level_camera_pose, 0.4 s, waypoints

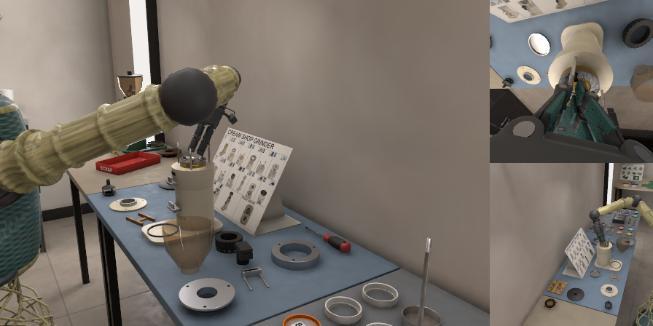R -154 326 1361, -42 91 -4, 10 0 -99, 7. Base. Camera 594, 0 27 96, 100 1 0
R462581590458591496510500401007 B500500500

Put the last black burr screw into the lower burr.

R462583590458591495510499400000
